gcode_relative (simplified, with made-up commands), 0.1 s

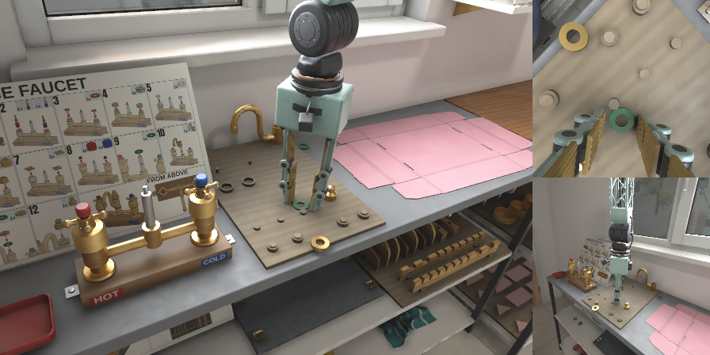R 639 211 814, 0 0 -100, 79 61 0, 43. Camera 109 617 1303, 71 -42 -56, -48 -87 5

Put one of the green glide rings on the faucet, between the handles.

G91 G1 X0.0 Y0.0 Z0.0 A0.0 B0.0 C0.0 S27.8
